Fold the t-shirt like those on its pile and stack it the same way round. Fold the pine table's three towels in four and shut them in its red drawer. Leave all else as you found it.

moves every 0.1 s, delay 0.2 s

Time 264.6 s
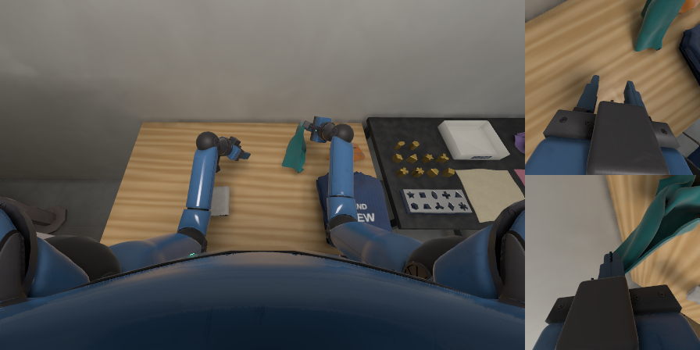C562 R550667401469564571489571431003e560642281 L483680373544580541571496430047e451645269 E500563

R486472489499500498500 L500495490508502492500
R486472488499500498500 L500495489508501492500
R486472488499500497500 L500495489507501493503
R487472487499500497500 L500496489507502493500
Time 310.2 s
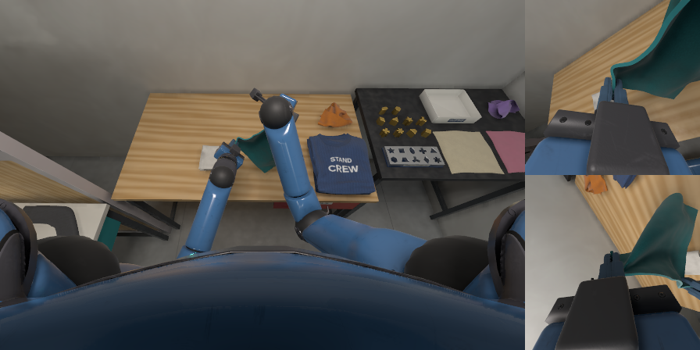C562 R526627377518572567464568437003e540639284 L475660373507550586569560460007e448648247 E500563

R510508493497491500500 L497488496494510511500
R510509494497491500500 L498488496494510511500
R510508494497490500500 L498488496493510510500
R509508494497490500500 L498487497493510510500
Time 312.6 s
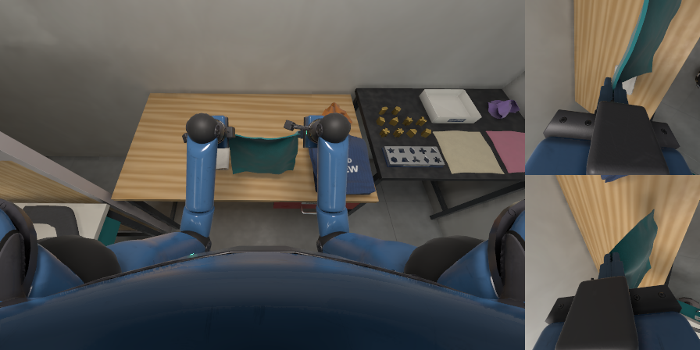C562 R538641368486581557500557418003e554644273 L473641368510582557501557418007e454644274 E500563

hold
hold
hold
hold
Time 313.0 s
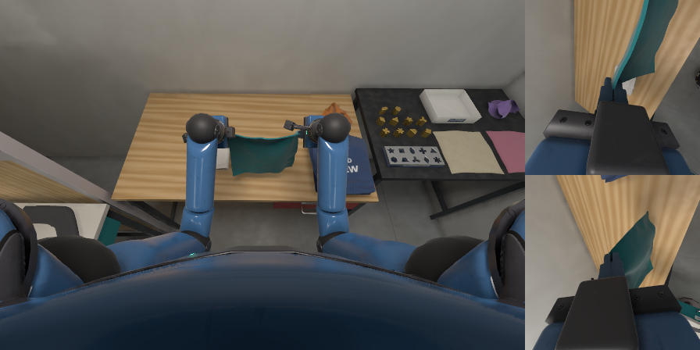C562 R538641368486581557500557418003e554644273 L473641368510582557501557418007e454644274 E500563

hold
hold
hold
hold
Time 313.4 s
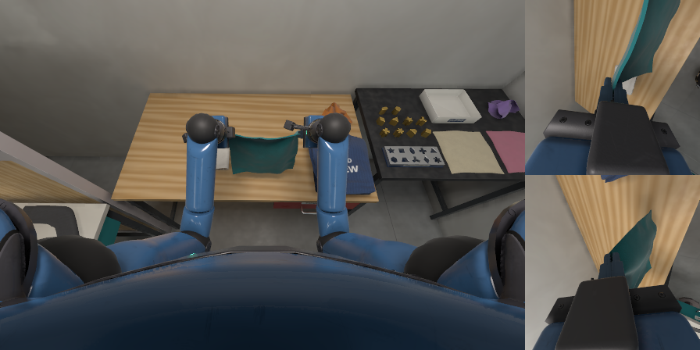C562 R538641368486581557500557418003e554644273 L473641368510582557501557418007e454644274 E500563

hold
hold
hold
hold
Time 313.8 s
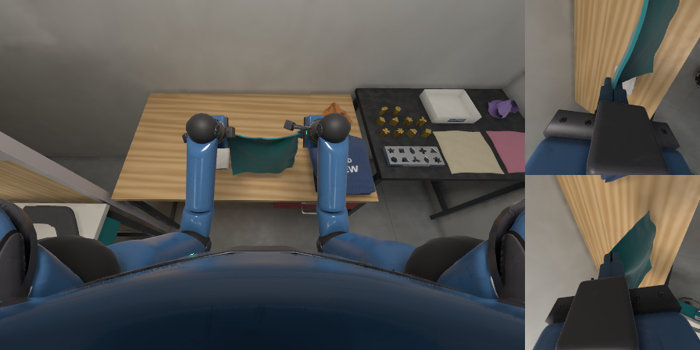C562 R538641368486581557500557418003e554644273 L473641368510582557501557418007e454644274 E500563

hold
hold
hold
hold
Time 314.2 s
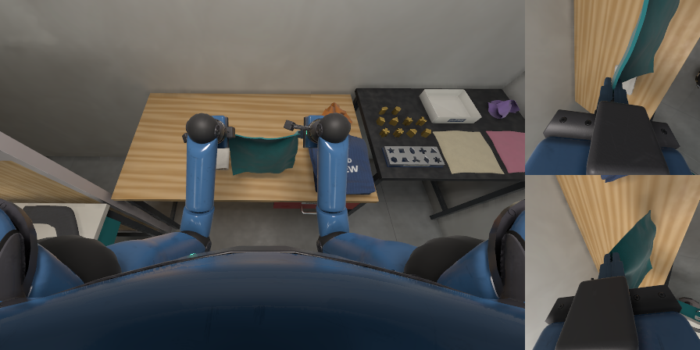C562 R538641368486581557500557418003e554644273 L473641368510582557501557418007e454644274 E500563

hold
hold
hold
hold
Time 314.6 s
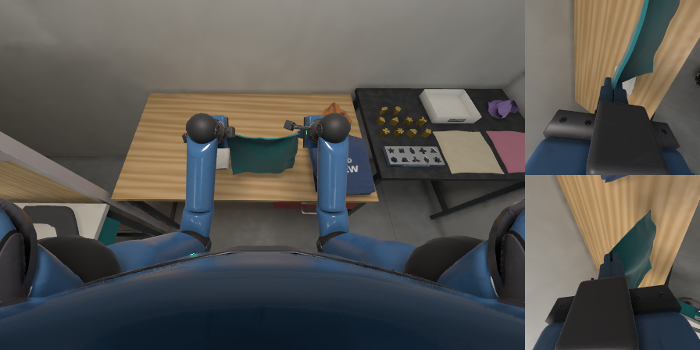C562 R538641368486581557500557418003e554644273 L473641368510582557501557418007e454644274 E500563

R501502497 L500502497
R502504494499500500500 L501504494499501500500
R503507490498500500500 L501507490498501500500
R504509487497499500500 L501510487497500500500
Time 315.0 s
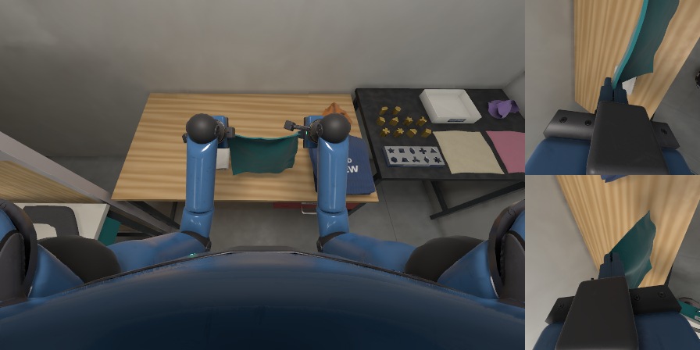C562 R539642367486581557500557418003e554645272 L473642367510582557500557418007e454644272 E500563

R504511485497499500500 L501513485497500500500
R504513483496500500500 L501515483497500500500
R503513482496500500500 L500515482496500500500
R502513481496500500500 L499515481496500500500
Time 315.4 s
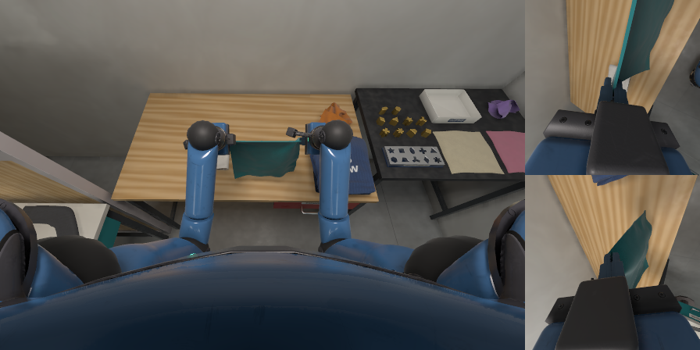C562 R540647361486584553500554416003e555646266 L474647361511584553500554416007e453646266 E500563

R501514481496500499500 L499516481496500500500
R501514482496500499500 L499516482496500500500
R502515486496500500500 L498516486496500500500
R502516492497500500500 L498517492497500500500
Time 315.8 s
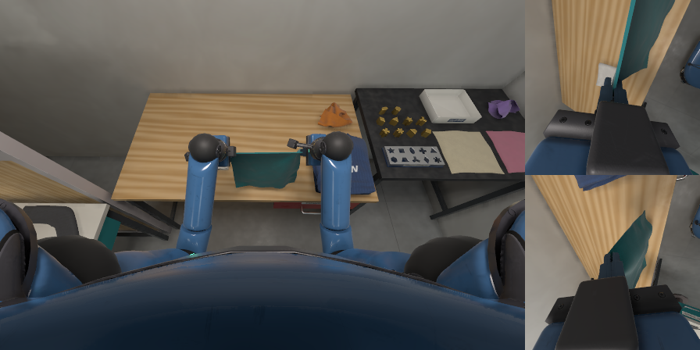C562 R541653353486587548501548412003e556647258 L473654353511587548500549413006e451647258 E500563

R501518500497500500500 L498519500497500500500
R501519506496500500500 L499520507496500500500
R501519511496500500500 L499520511496500500500
R501518514497500500500 L499518513497500500500
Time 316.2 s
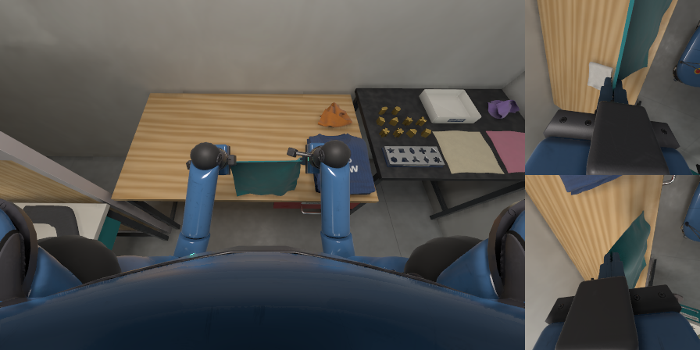C562 R541661351486589543500544410003e556647257 L473662351511589544500544410006e451647257 E500563

R501516514498500500500 L499516514498500500500
R501515514499500500500 L499514514
R500513515499500500500 L499513514499500501500
R500512517499500500500 L499512516
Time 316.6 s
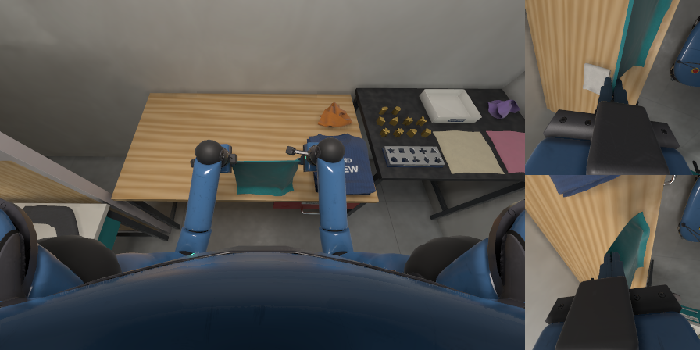C562 R542669356486591539501540408003e556647260 L473671356511591540500540408006e451647260 E500563

R501512518499500500500 L499512517499500500500
R501512519499500500500 L499511518499500500500
R501512520498500500500 L499511519498500500500
R501511520 L500511519
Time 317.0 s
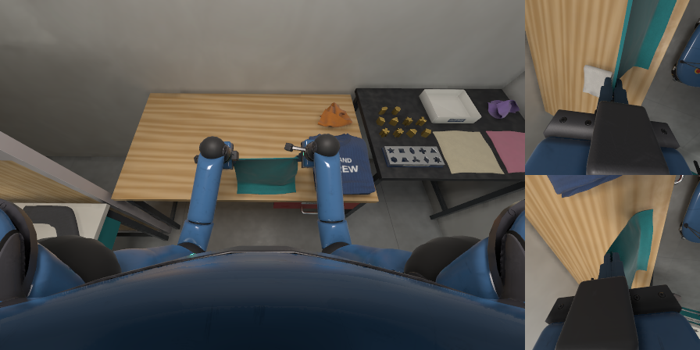C562 R542675364485591538501538408003e556646267 L473676363510592538500538408006e452646267 E500563

R501510520499501499500 L500510519499500500500
R500510520 L499510519499500500500
R500510520499500500500 L499509519499500500500
R501510520 L499509519
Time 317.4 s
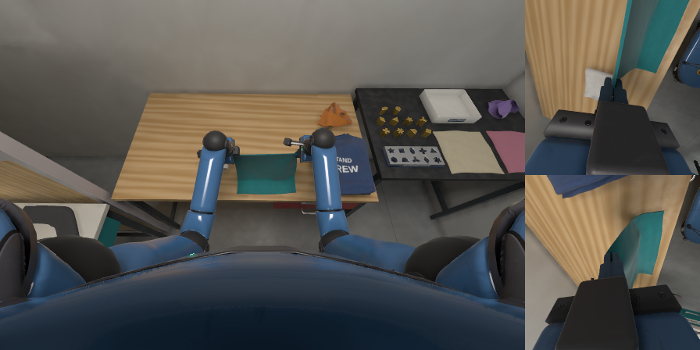C562 R541681373486592536500536407003e555644275 L473682372511593536500536407006e453644274 E500563

R501510520 L499510519
R501510520 L499510519
R501510520 L499510519
R500510520502500500500 L499509519502500500500
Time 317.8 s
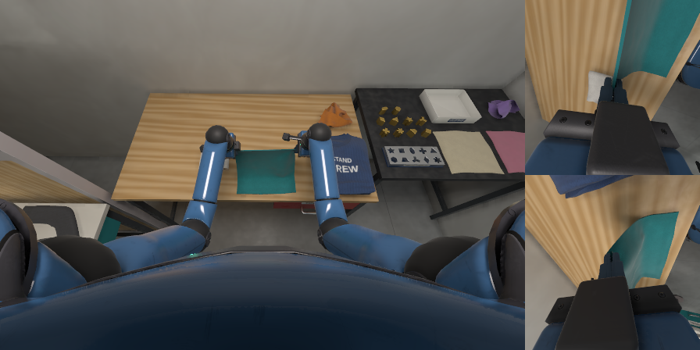C562 R541685381486593535501535406003e555641282 L473687379511593535500535406006e454642281 E500563

R500510520 L499509520
R501509520502500500500 L499509520502500500500
R501508521503500500500 L500508520503500500500
R500509520 L500508520
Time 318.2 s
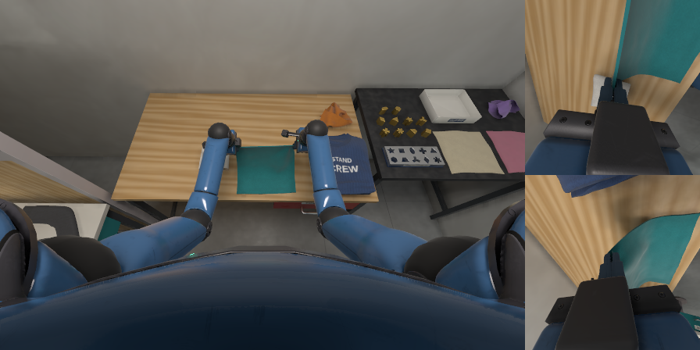C562 R541690390486592536501537407003e555638290 L473691388511592537500537407006e455639288 E500563

R500509520502500500500 L499509520502500500500
R501508521503500500500 L499508520503500500500
R501507519 L499507518
R500506516502500500500 L499506516502500500500
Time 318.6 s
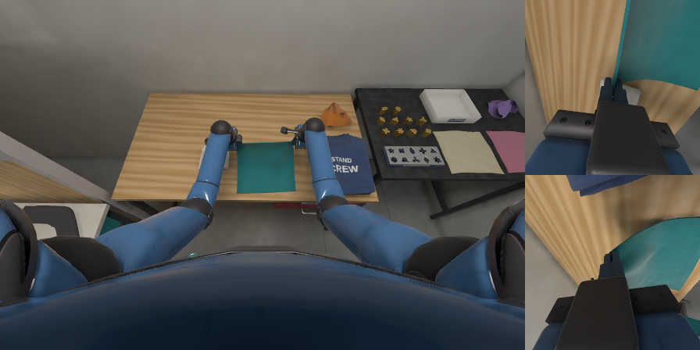C562 R541695398486591539501540408003e554634297 L473696397511591540500540408006e455635295 E500563

R500504512 L499504513
R500502508 L499502508
R501501504 L499500504
hold
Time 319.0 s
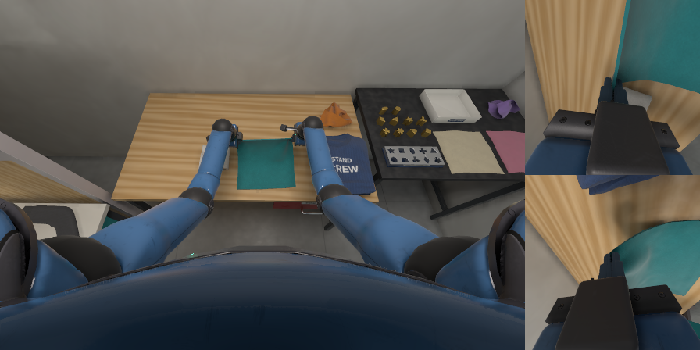C562 R541698405485590541501542409003e554630302 L473699403511590542500542409006e456632300 E500563

hold
R500499500
hold
hold
R501499497502500500500 L499499497502500500500
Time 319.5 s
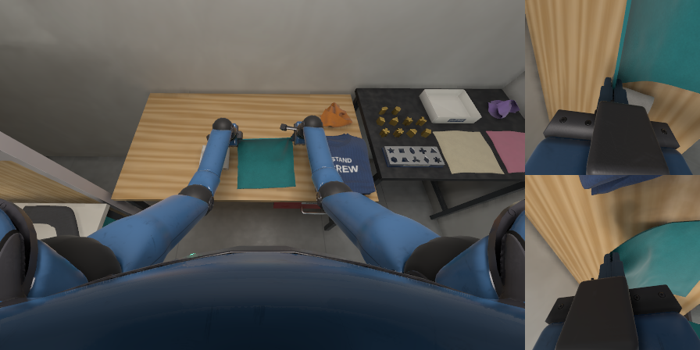C562 R541698406485590541501542409003e554630303 L473699404511590542500542409006e456631301 E500563

R501499493503501500500 L499499493503500501500
R501499488504501500500 L500499487504499501500
R501500484505500499500 L500500484505499500500
R501501481506500500500 L500501481506500500500
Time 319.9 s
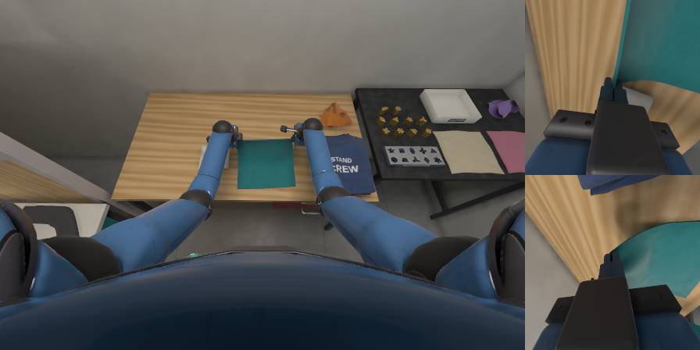C562 R542698403486588545500545411003e554634297 L473699400510589545500546411006e456635295 E500563

R500501480506500500500 L500501480506500500500
R501502481507500500500 L500502480507500500500
R501503481507500500500 L500503481507500500500
R501505481507500500500 L500504481507500500500
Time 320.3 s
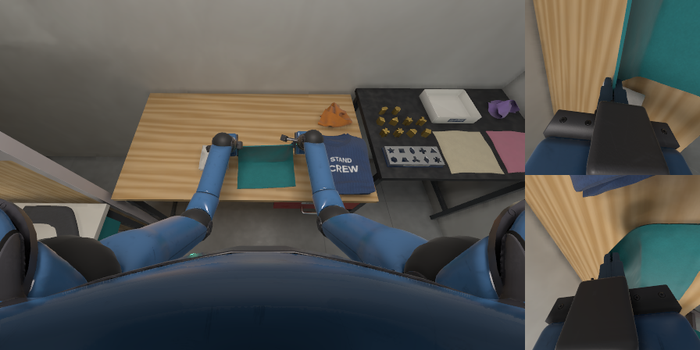C562 R542699395486584553500553415003e555640284 L473699392510584553500554416006e454641282 E500563

R500506482507500500500 L500504482506500501500
R500507482507500500500 L499507483506500500500
R501510483506500500500 L499509483507500500500
R501512483506500500500 L500511483507500500500
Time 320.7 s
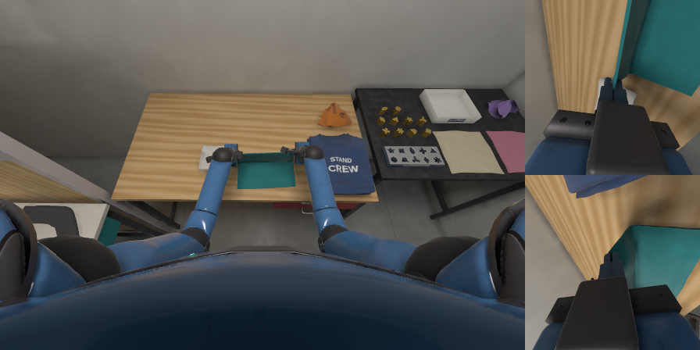C562 R542701386486578561500562421003e555645272 L473702384510579561500561421006e453645271 E500563

R501513484506501500500 L500513484506500500500
R500514484506501500500 L500514485506500500500
R500514484506500500500 L500514485506500500500
R501514484507500500500 L499514484506500500500
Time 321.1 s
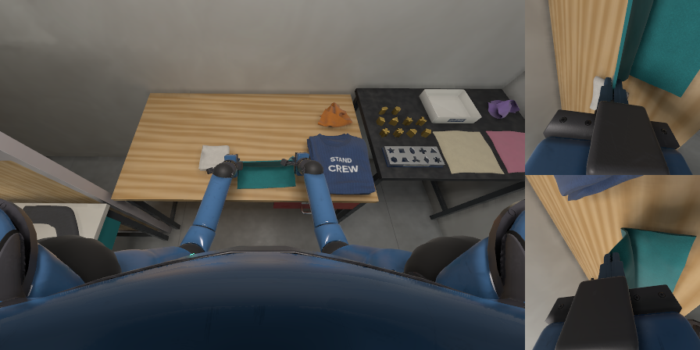C562 R542707379487573567500568427003e556647262 L473707377510572568500569427006e451647261 E500563

R501513484506500500500 L499513484506500500500
R500513484505500500500 L500513485505500500500
R500514484505500500500 L500514485505500500500
R501514484506500500500 L499514486505500500500
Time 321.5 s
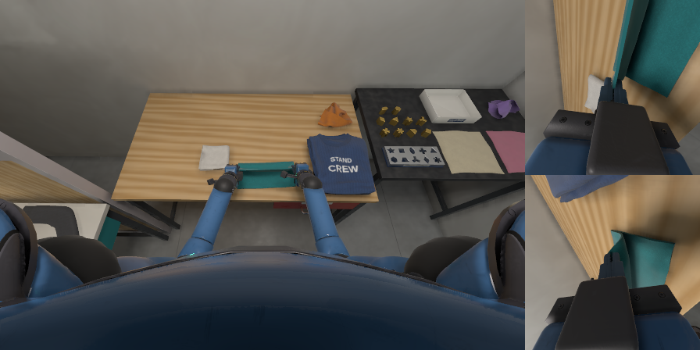C562 R542713372487567573500574433003e557647254 L473713371510567574500574433006e450647254 E500563

R501514485506500500500 L499514486505500500500
R500515485505500500500 L500515486505500500500
R500514485504500500500 L500515486505500500500
R500513487504500500500 L500513488504500500500
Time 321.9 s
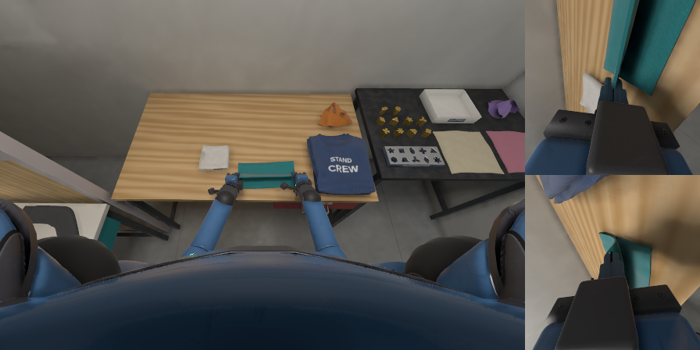C562 R542720365487560579500579439003e557648249 L473720364509561579500579439006e449648249 E500563

R501512489503500500500 L500512490503500500500
R501509491 L500510492
R501506494501500500500 L500507494
R500503497
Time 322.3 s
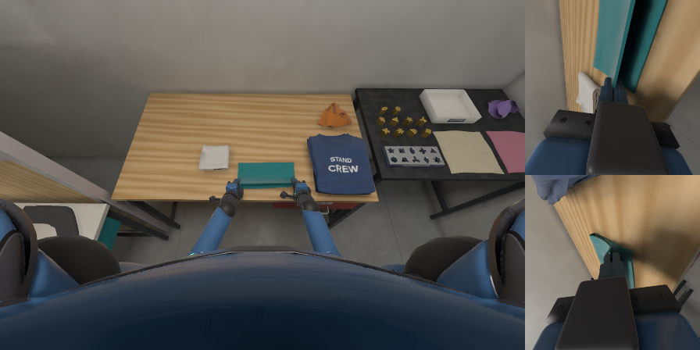C562 R542725360486557581500582442003e557648246 L473725360510557582500582443006e449648248 E500563

R500501499
hold
hold
L499500500501500500500
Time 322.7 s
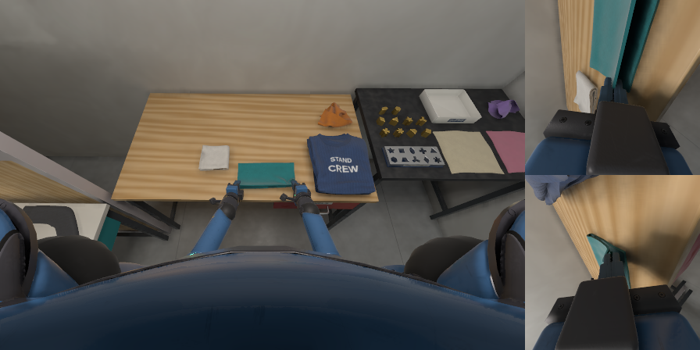C562 R542726359486557581500582443003e557648246 L473726359510557582500582443006e449648248 E500563

R500499501501500500514 L499500500501500500514
R500498502 L500499500500500500510
R500497502500500500521 L500498501500500500518
R500496503 L499497502
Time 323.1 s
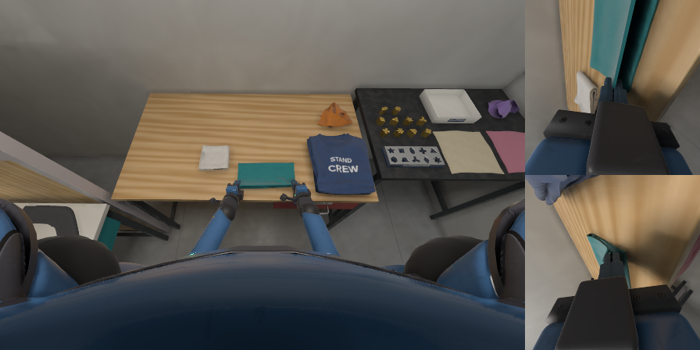C562 R542725360486556582500582443016e557648246 L473725359510557582500582443006e449648248 E500563

R500495503 L500496503
R500496502 L500496501
R500498499 L500497499
R501498494 L499499494
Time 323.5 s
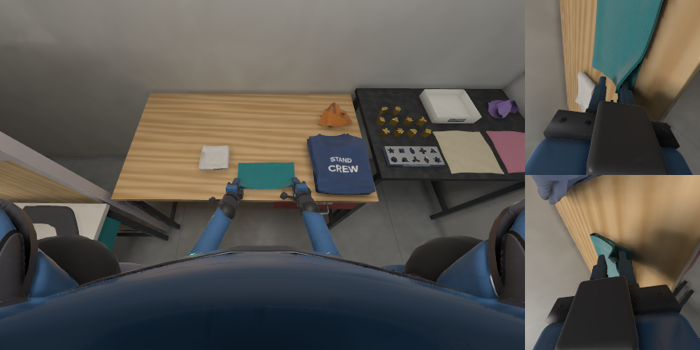C562 R542724361486556581500582443024e557648246 L473724360510556582500582443024e449648247 E500563

R501498490 L499499490
R502496486 L498497486
R503494483 L498493484
R503490484 L498489484
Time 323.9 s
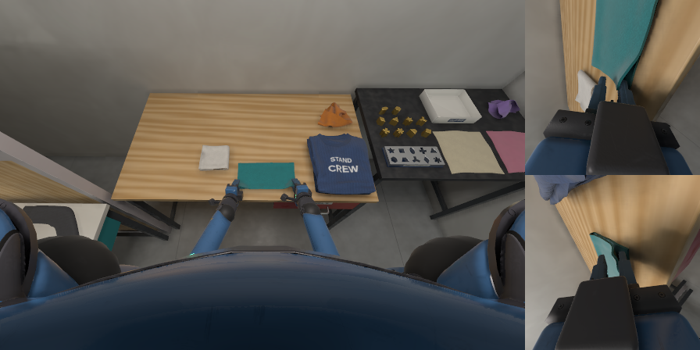C562 R543723357486557581500582443024e558647241 L472724356510556582500582443024e447647243 E500563

R502487487 L498487486
R501491493 L499491492
hold
R500500501
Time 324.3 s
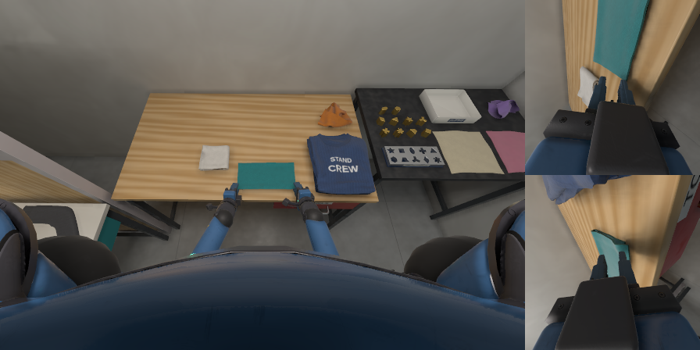C562 R544719351486556581500582443024e558646234 L471719350510556582500582443024e445646236 E500563

hold
hold
hold
hold
